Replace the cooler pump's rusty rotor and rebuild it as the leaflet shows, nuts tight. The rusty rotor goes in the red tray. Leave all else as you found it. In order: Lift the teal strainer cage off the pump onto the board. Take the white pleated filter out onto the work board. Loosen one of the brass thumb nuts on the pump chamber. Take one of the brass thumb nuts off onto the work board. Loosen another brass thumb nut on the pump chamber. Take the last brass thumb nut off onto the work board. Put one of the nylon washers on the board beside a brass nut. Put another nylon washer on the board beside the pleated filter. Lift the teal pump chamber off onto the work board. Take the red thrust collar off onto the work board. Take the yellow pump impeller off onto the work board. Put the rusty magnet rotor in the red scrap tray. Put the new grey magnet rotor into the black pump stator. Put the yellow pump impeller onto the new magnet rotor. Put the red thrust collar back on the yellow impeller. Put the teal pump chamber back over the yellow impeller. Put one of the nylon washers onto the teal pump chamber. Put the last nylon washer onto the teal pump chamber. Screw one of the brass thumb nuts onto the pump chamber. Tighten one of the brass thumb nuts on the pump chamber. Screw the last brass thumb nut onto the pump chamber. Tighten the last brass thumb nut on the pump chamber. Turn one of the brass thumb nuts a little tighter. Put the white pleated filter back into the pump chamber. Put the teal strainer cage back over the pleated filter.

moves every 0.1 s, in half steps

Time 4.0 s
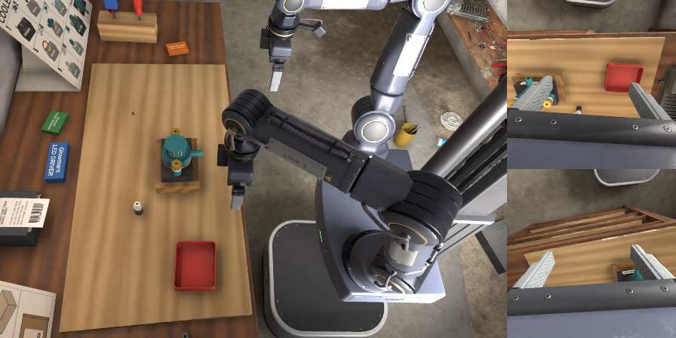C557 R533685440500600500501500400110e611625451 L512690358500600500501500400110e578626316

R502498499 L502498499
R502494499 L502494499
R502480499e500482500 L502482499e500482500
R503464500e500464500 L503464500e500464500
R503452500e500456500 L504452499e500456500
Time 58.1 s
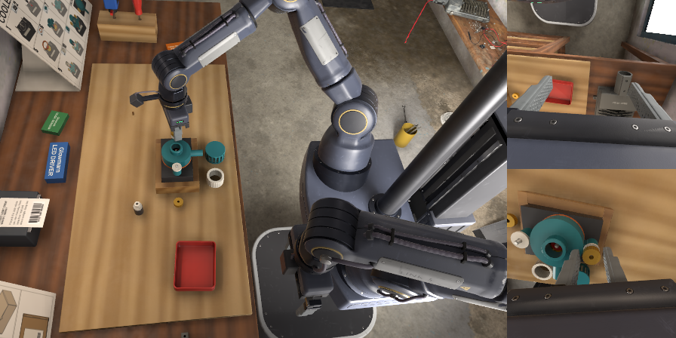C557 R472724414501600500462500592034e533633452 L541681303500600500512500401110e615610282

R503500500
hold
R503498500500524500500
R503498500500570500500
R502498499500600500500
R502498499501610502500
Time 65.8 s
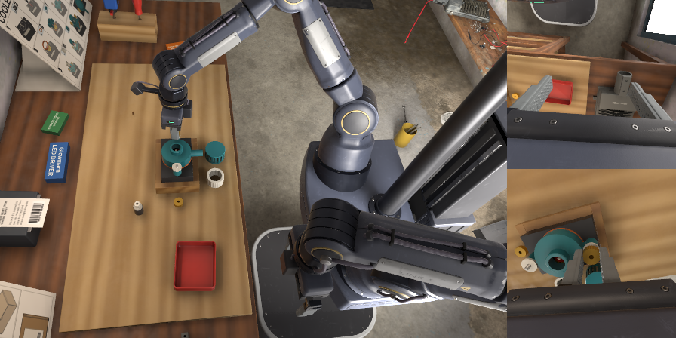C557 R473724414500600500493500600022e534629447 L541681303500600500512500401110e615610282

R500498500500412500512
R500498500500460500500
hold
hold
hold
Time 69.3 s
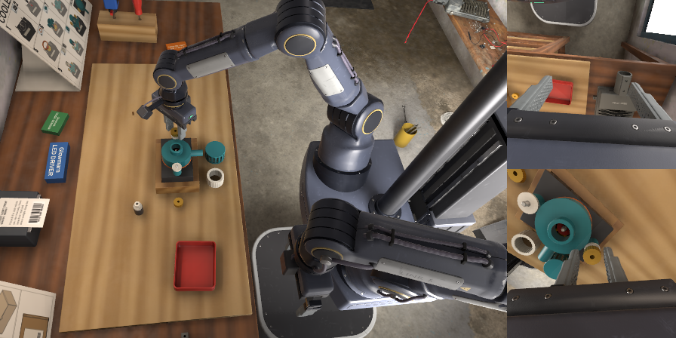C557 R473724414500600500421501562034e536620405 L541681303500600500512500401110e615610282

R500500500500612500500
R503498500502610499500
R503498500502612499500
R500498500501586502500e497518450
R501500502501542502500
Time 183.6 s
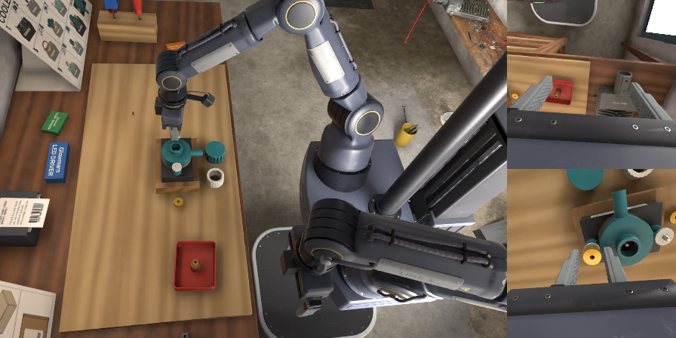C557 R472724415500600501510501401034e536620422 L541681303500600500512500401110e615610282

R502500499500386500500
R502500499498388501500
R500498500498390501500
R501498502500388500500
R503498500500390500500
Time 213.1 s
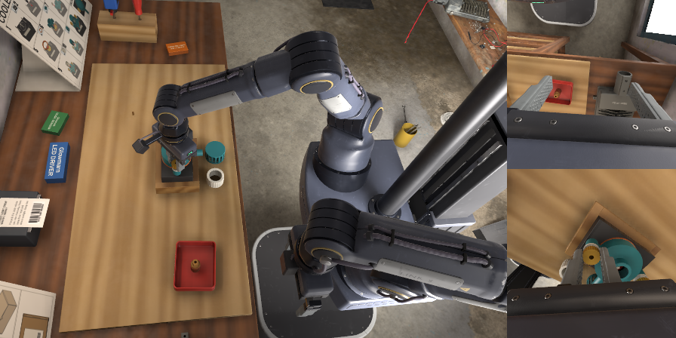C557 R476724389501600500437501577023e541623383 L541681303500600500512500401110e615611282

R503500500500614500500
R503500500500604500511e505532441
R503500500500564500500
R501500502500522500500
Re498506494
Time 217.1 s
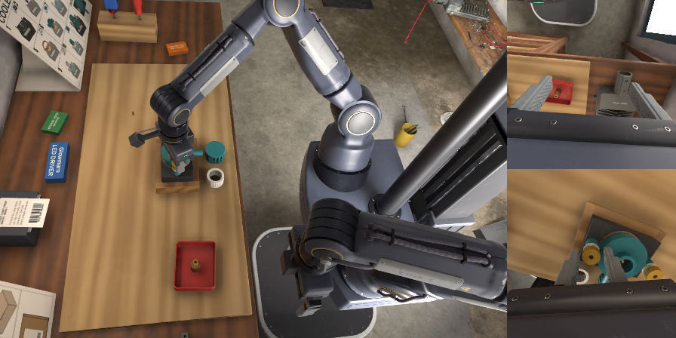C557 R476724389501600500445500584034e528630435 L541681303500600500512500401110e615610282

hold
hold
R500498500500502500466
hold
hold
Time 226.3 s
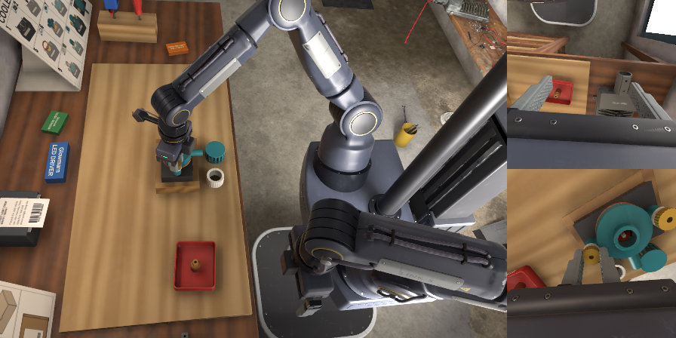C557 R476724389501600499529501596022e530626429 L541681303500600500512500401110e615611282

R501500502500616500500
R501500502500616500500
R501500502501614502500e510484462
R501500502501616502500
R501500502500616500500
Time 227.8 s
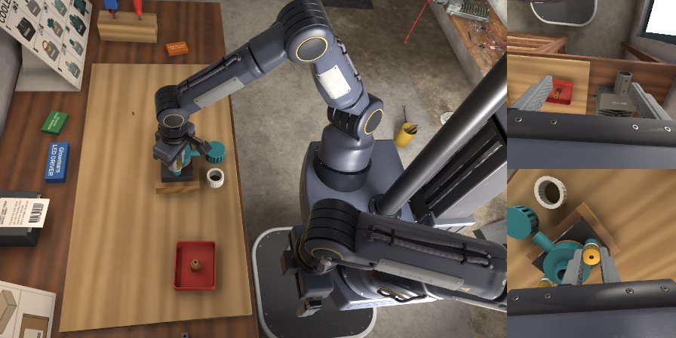C557 R476725389500600500444500417022e538619400 L541681303500600500512500401110e615610282

R503500500502614499500
R503500500502616499500
R503500500502616499500
R503500500502614499500
R503500500500618500500
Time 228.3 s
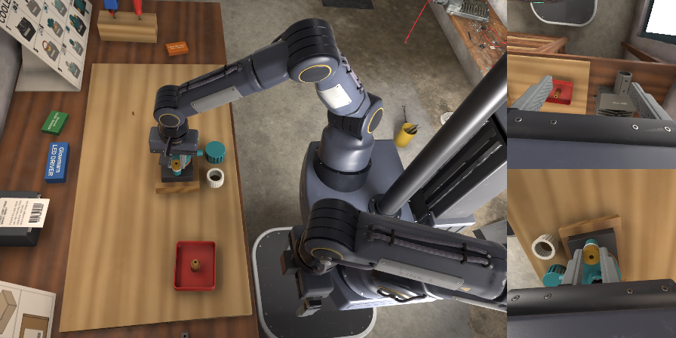C557 R476725389501600500401501511022e540621389 L541681303500600500512500401110e615610282

R503500500500618500500
R503500500500610500500
R501500502502570499500
hold
hold
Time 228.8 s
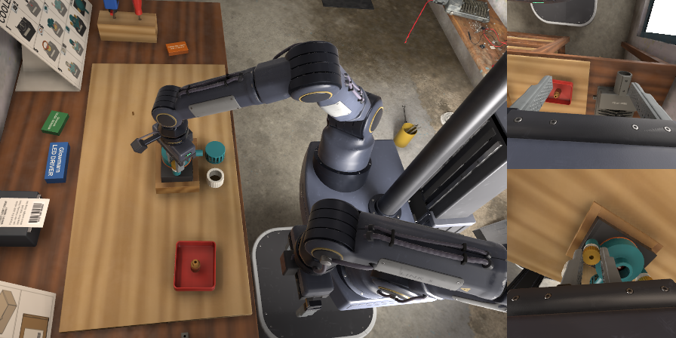C557 R475725388501600500433501575023e541624380 L541681303500600500512500401110e615610282

R504500502500504500500
hold
R504500502500510500500
R504500502500542500500
R503500500500568500500
R503500500500552500500
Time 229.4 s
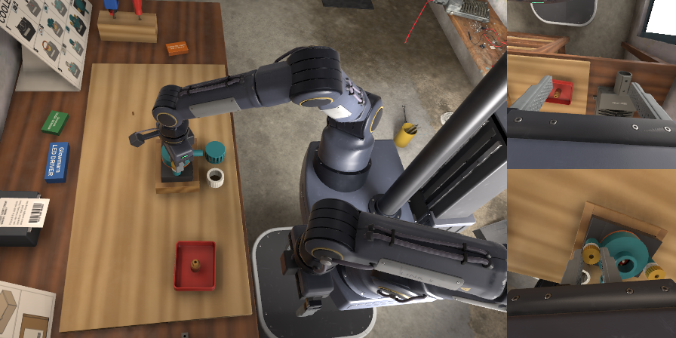C557 R476725389501600500450500587024e542626377 L541681303500600500512500401110e615610282

R501500502500520500500
hold
hold
R501500502500538500500
R501500502500572500500
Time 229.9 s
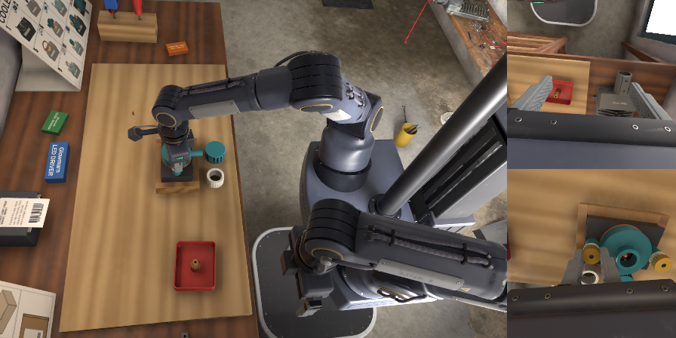C557 R476725389501600500475500597023e542627375 L541681303500600500512500401110e615610282

R500500500500554500500
hold
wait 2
R501498502498504501511
hold
hold
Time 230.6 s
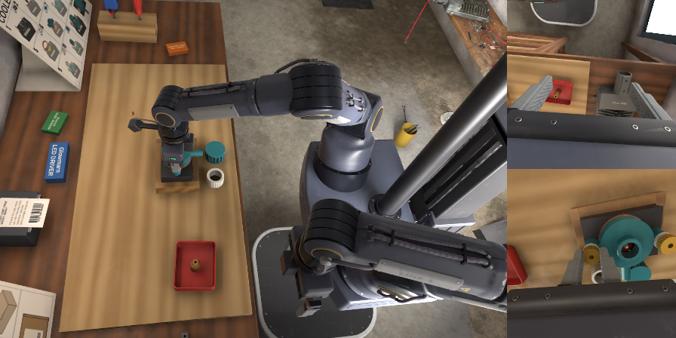C557 R476725388500600500497500600023e542628373 L541681303500600500512500401110e615610282

hold
hold
hold
hold
hold
R503480503500484500500
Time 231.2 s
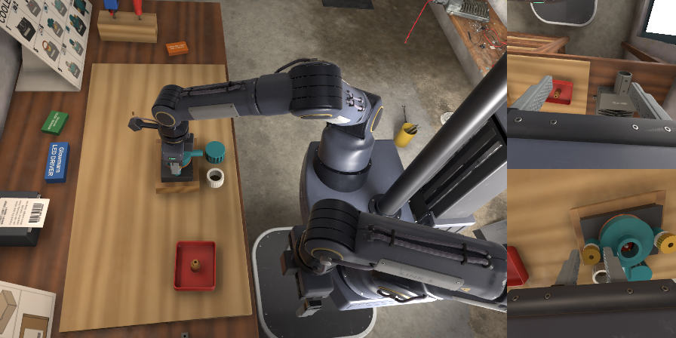C557 R476724389500600499497501600034e542628373 L541681303500600500512500401110e615610282

R502462506500464500500
R500464516500432500500
R499474527500400500500
R497484534500388500500e493478556
R497488537500386500500e493480556
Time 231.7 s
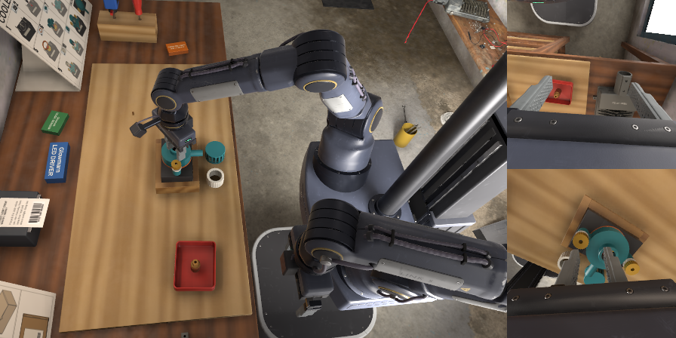C557 R475717394501600500425501567034e543621384 L541681303500600500512500401110e615611282

R497492537500386500500e491482560
R497494537500388500500e491484560
R498496538500386500500e491488560
R498498538500386500500e490492559
R498502538500386500500
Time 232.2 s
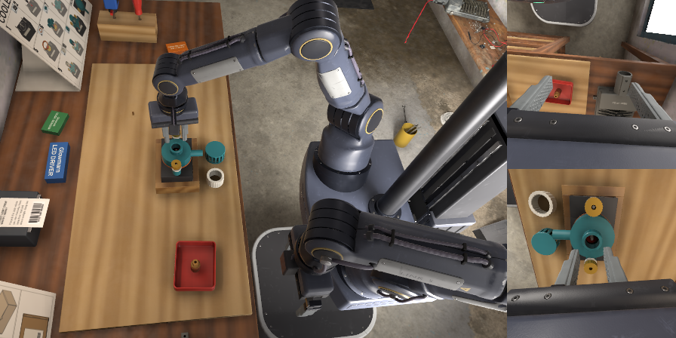C557 R474716405500600501406501465034e541617400 L541681303500600500512500401110e615611282

R496504538500386500500
R497506537500388500500
R497508534500388500500
R499516530500392500500
R500524524500398500500
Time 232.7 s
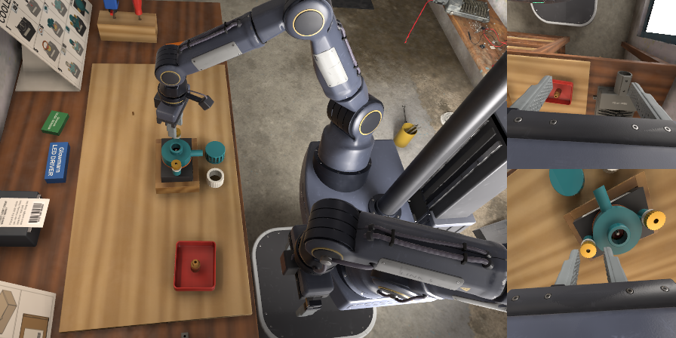C557 R473719413500600501474501403034e539617416 L541681303500600500512500401110e615611282

R500530513500436500500
R503528503
R502518499500498500500
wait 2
R503498500
R503498500500500500466
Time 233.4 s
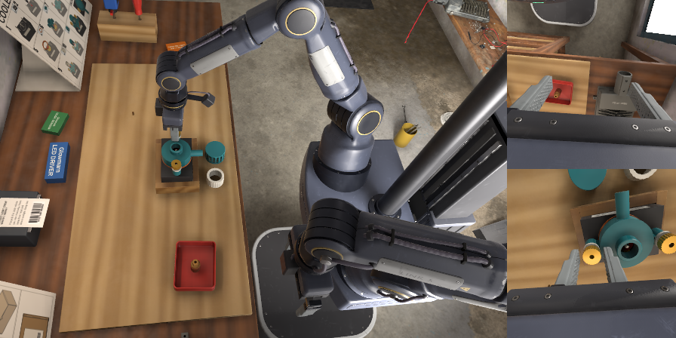C557 R472725415500600501502501400034e536619418 L541681303500600500512500401110e615611282

hold
hold
hold
hold
hold
R501498502500508500500
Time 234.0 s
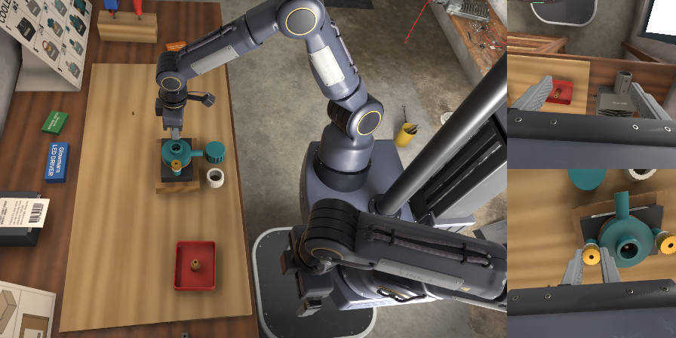C557 R473725414500600501502501400023e536619418 L541681303500600500512500401110e615611282

R501498502500550500500
R501498502500592500500
R503498500500612500500
R503498500500614500500e498504452
R503498500502614499500
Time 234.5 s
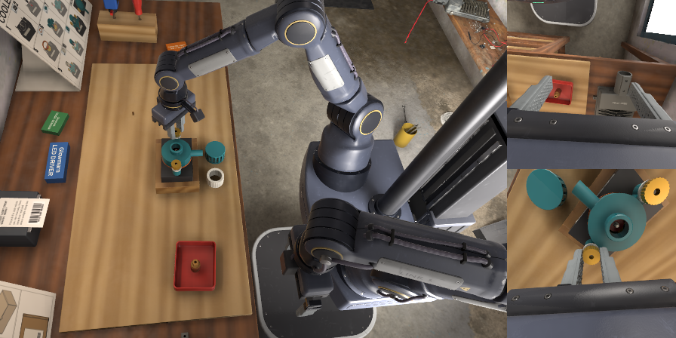C557 R473725414500600500431500428023e536620410 L541681303500600500512500401110e615611282

R503498500502616499500
R503498500502618499500
R503498500502616499500
R503498500502614499500
R503498500500608500500
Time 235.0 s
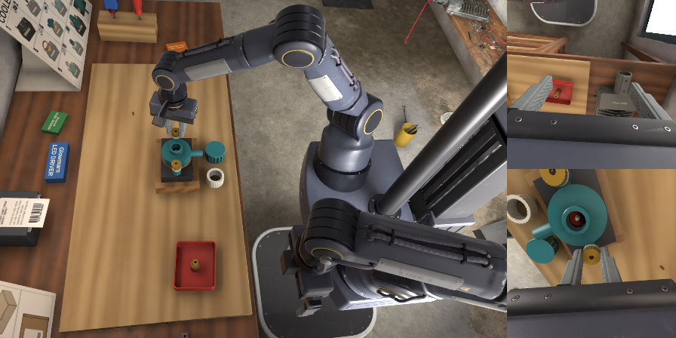C557 R473725414501600500402501518024e535622398 L541681303500600500512500401110e615611282

R503500500500568500500
hold
R503500500500502500500
hold
R503500500500506500500
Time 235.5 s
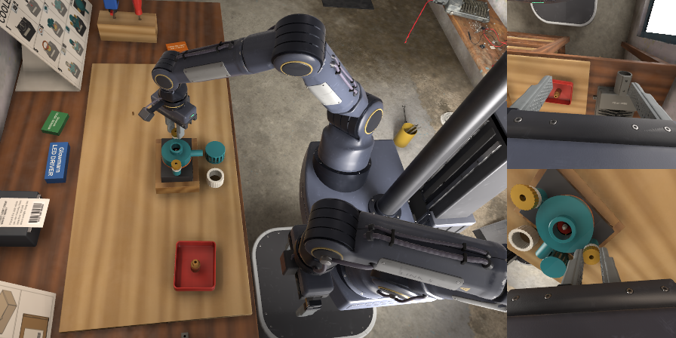C557 R473725414501600500417501556022e535623395 L541681303500600500512500401110e615611282

R503500500500538500500
R503500500500566500500
R503500500500552500500
hold
hold
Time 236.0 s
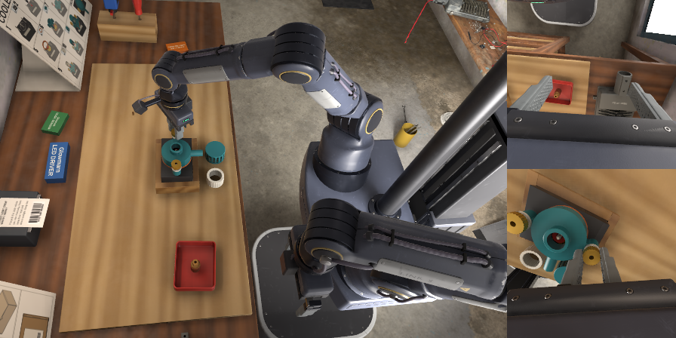C557 R473725414500600500440500580023e535624391 L541681303500600500512500401110e615611282

R503500500499504498511
hold
hold
hold
hold
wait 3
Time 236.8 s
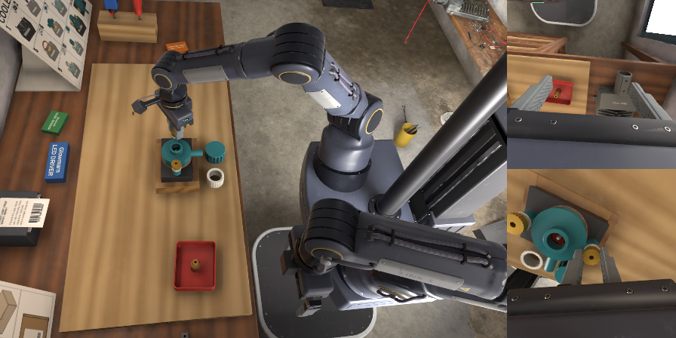C557 R473725414501600500440501580026e535625391 L541681303500600500512500401110e615611282

hold
R501498502
hold
hold
R503474500500496500500
R507452496500482500508
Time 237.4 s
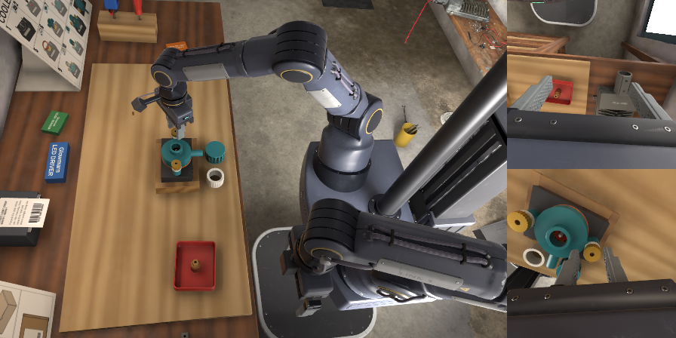C557 R473723414501600500440501580034e535624391 L540681303500600500512500401110e615611282

R527464482501444502500
R548486467500406500516
R558502461500388500500
R558510461500384500508
R554516462500386500500
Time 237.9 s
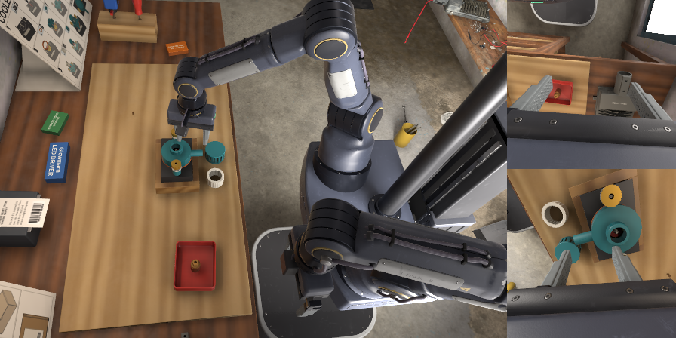C557 R486720405500600501400500498058e547614398 L541681303500600500512500401110e615611282

R553518463499388498504
R553524463499386498500
R550532466500386500500
R543540471500386500500
R537546476500386500500
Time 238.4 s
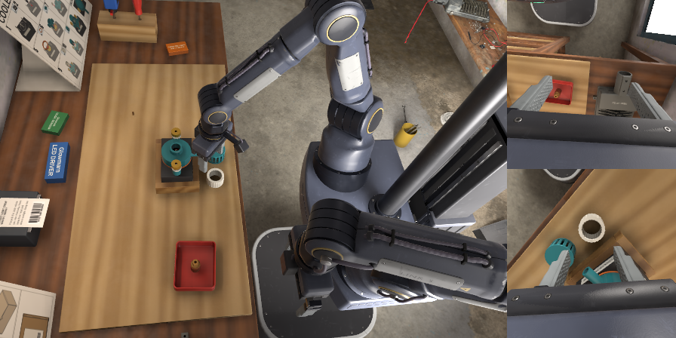C557 R499729395500600501456501410062e550611406 L541681303500600500512500401110e615611282

R527552482499394498500
R518552490499406498500
R509530495500444500500
R504506499500482500500
hold
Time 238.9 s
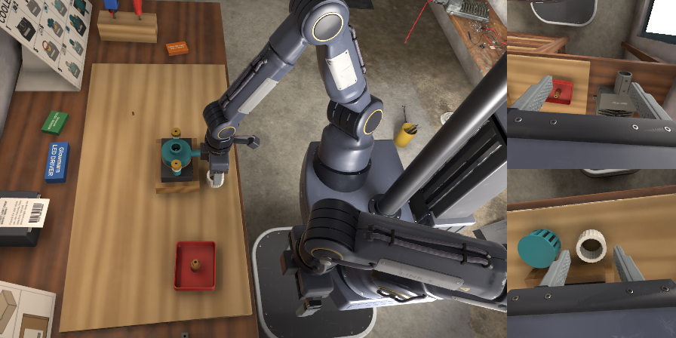C557 R502737393500600501511501401062e543615409 L541681303500600500512500401110e615611282

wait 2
R501500502
R501508502
R501520502
R501528502
R501526502
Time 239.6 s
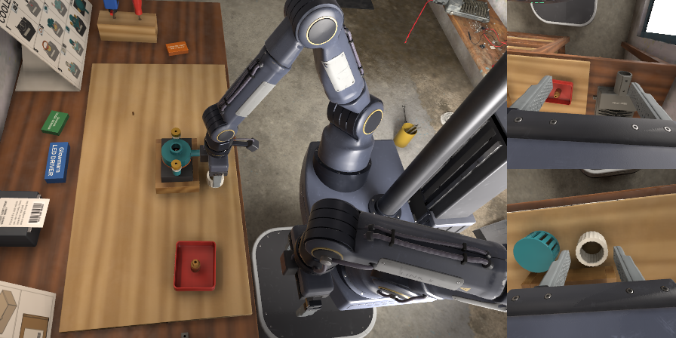C557 R502741393500600501510501401062e541616408 L541681303500600500512500401110e615611282

R501518502
hold
hold
hold
R503498500498500501497
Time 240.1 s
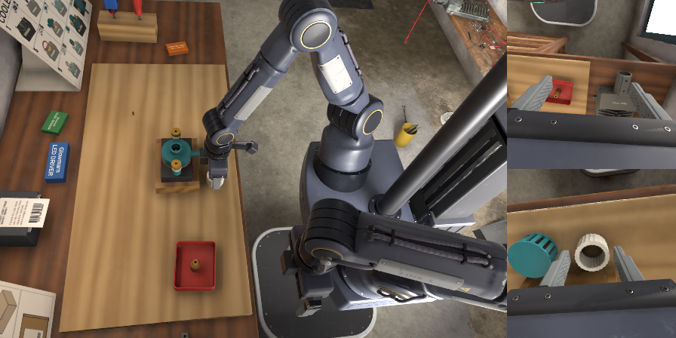C557 R501744393500600501510501401062e539618407 L541681303500600500512500401110e615611282

hold
R501500502500500500500
R500500500500500500497
hold
R503498500500500500497
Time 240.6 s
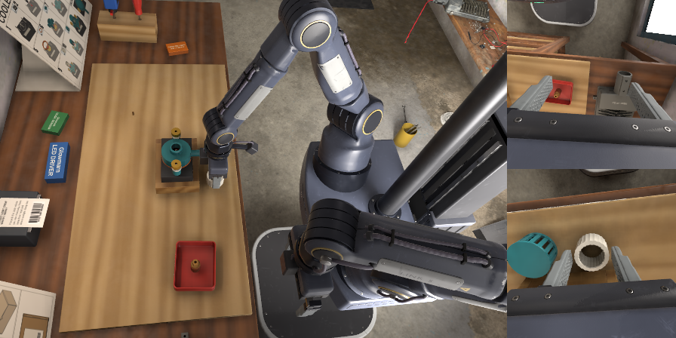C557 R501744393500600500510500401053e539618407 L541681303500600500512500401110e615611282

hold
R501498502500500500497
hold
R501500502500500500497
hold
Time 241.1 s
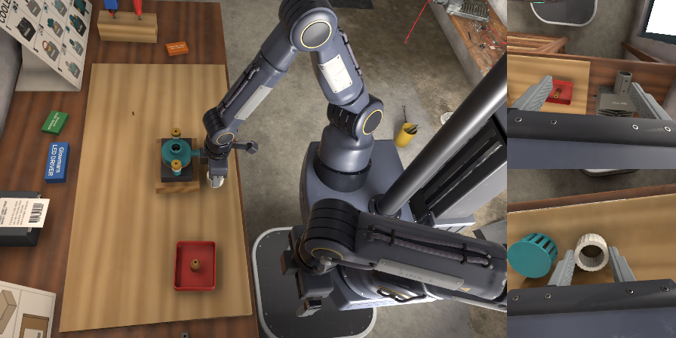C557 R502744393500600501510501401047e539618408 L541681303500600500512500401110e615611282

R503500500500500500497
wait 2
R501486502
R501466502
R498440501
R494418502500500500497e554468520
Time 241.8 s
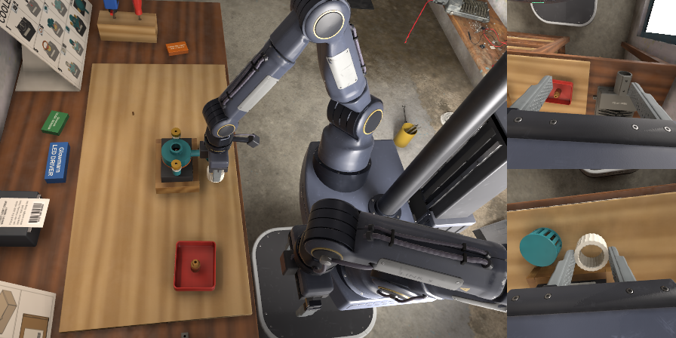C557 R501734393500600500510501400047e544614410 L541681303500600500512500401110e615611282

R480412507
R461416512
R439430521
R423448524
R419466525
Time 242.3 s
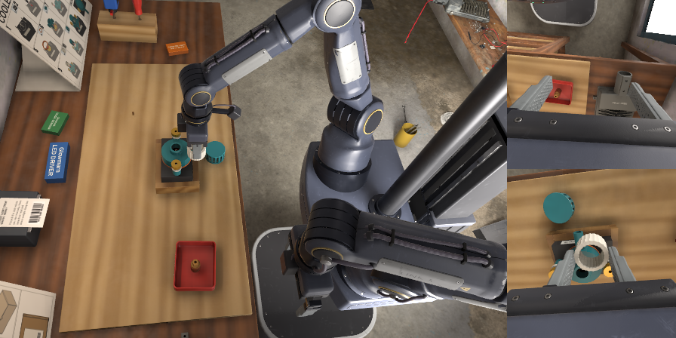C557 R486715398500600500510500401047e549611415 L541681303500600500512500401110e615611282

R427486523
R443500520
R464512513
R480512507
R494506502
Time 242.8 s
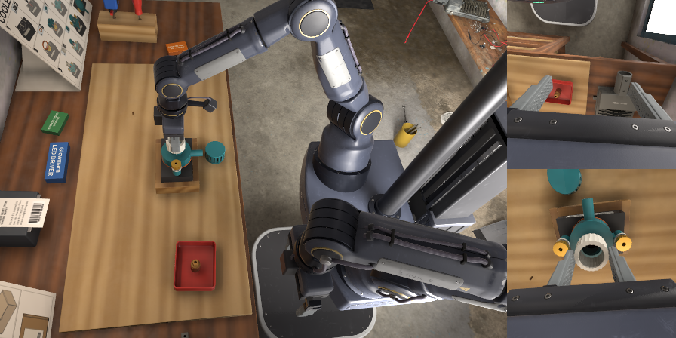C557 R474716402500600501510501401047e540617414 L541681303500600500512500401110e615611282

hold
hold
hold
hold
R502502499
R502508499
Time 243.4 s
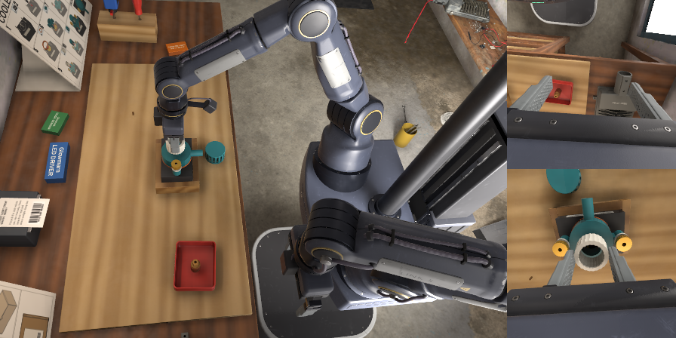C557 R474717401500600501510501401047e540617414 L541681303500600500512500401110e615611282

R501510502
R501506502
hold
hold
hold
R503510500
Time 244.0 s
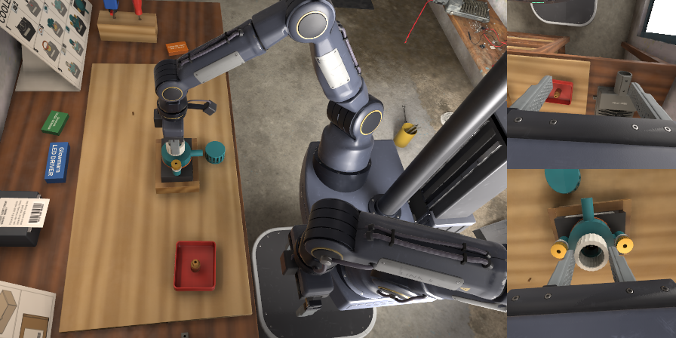C557 R474718401500600501510501401047e539617413 L541681303500600500512500401110e615611282

R503522500500500500515
R501516502
hold
hold
hold
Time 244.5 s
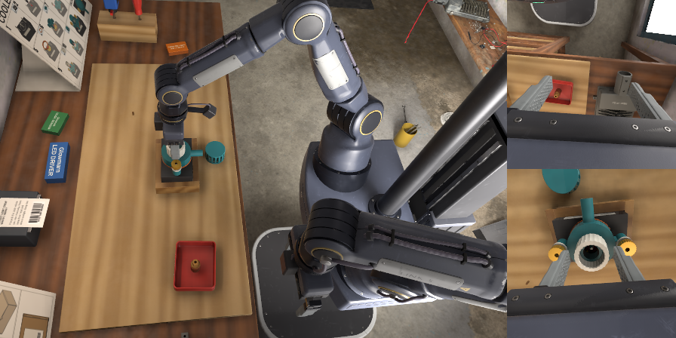C557 R474722401500600501510501401062e537618413 L541681303500600500512500401110e615611282

hold
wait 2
R503476500
R508458503501500502505
R538472520
R572502536500500500510
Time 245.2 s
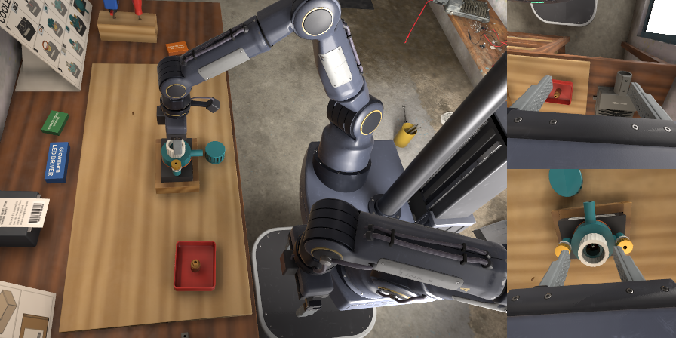C557 R477716403499600501510501401062e543615415 L541681303500600500512500401110e615611282

R585526541
R579542540500500500507
R570554535
R562562529
R544562521
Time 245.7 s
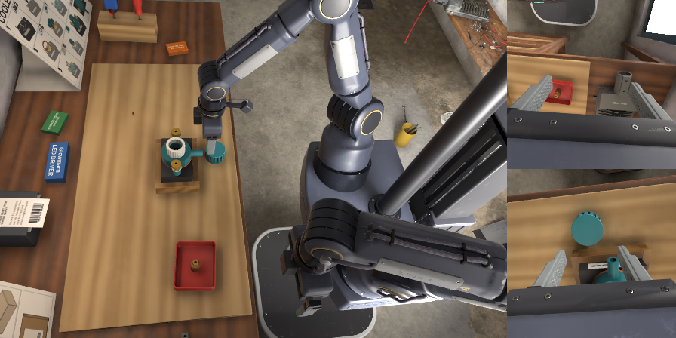C557 R496727412499600501510501401073e549612422 L541681303500600500512500401110e615611282

R523552512
R508528503
hold
R503498500
hold
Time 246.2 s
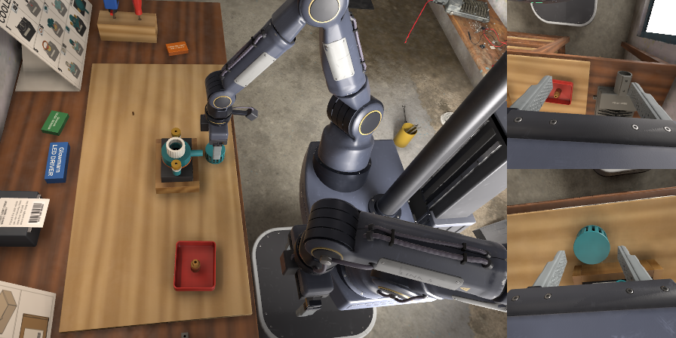C557 R500736414499600501510501401073e546613421 L541681303500600500512500401110e615611282

R503502500
R501516502
R500530500
R500534500
R503526500
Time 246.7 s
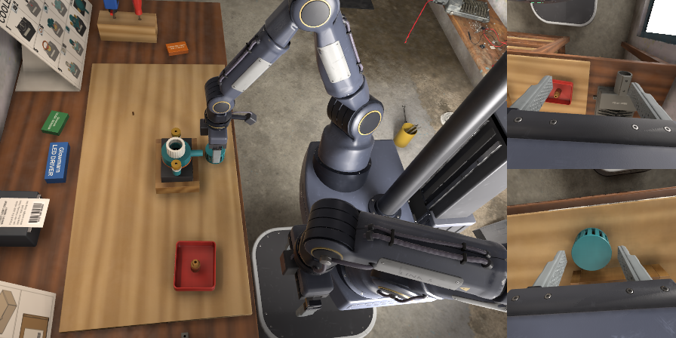C557 R500742414500600501510501400073e541616420 L540681303500600500512500401110e615611282

R503514500
hold
hold
R501498502500500500460
R501498502500500500460
R503498500500500500460
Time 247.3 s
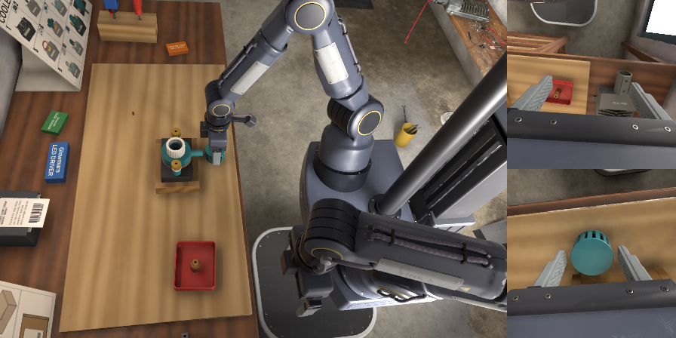C557 R500743415500600501510501401069e540617419 L541681303500600500512500401110e615611282

hold
R503500500500500500460
R501500502500500500490
R501496502500500500490
R500474500500500500490
R500446500
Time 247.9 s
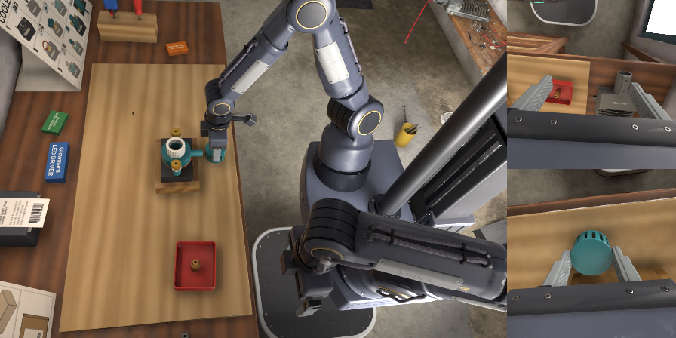C557 R500743415500600501510501401056e541616420 L541681303500600500512500401110e615611282

R495420497
R489404493
R474402485
R458408478
R440424470
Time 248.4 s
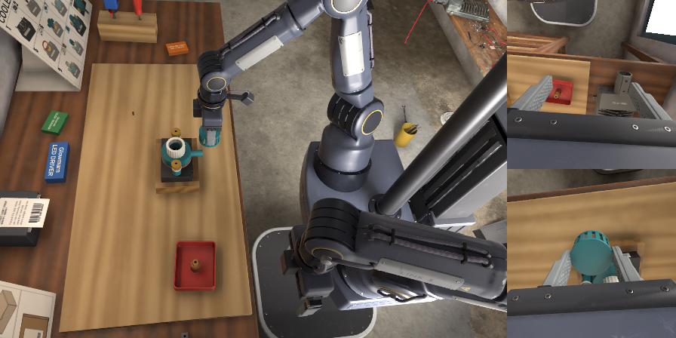C557 R494717411500600501510501401056e554609423 L541681303500600500512500401110e615611282

R424440463
R422470461e451520458
R429494463
R451512473
R474524488
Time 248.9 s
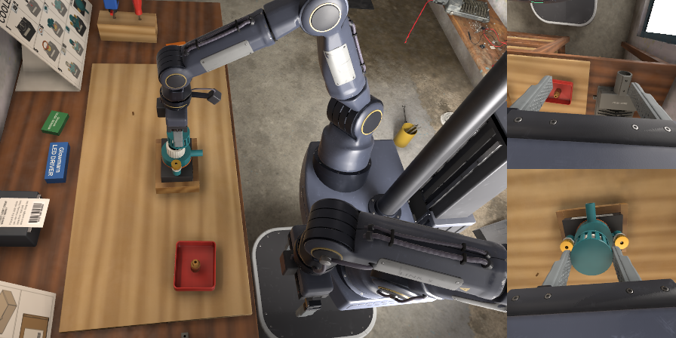C557 R476709402500600501510501401056e543614414 L540681303500600500512500401110e615611282

R492516497
hold
R503500500
hold
hold
R501500502
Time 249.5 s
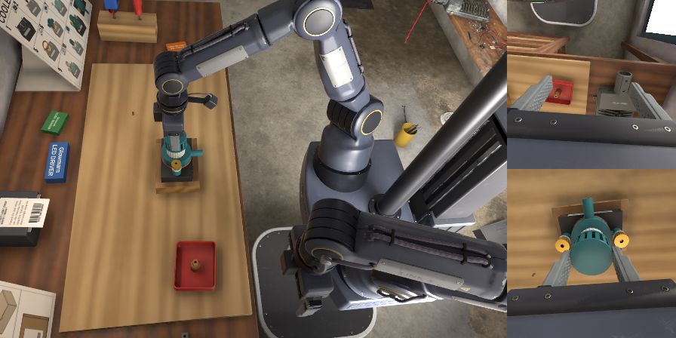C557 R474713401500600501510501401056e542616414 L541681303500600500512500401110e615611282

R501502502
R501508502
R501512502
hold
R502500499
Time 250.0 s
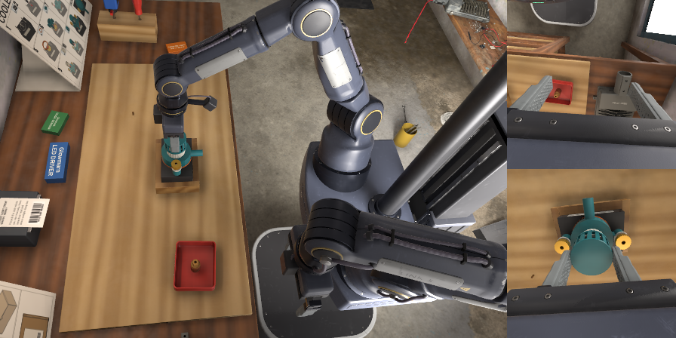C557 R474715402500600501510501401056e541616413 L541681303500600500512500401110e615611282

hold
hold
R501512502
R503526503
R501528502
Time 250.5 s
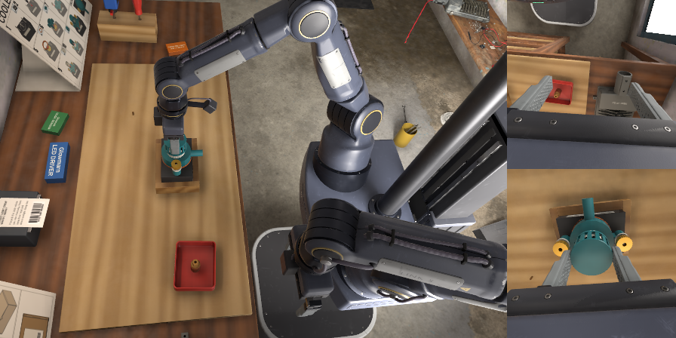C557 R474718402500600501510501401056e539617413 L541681303500600500512500401110e615611282

R501524502
R503520500
R501518502
R501524502
R501528502
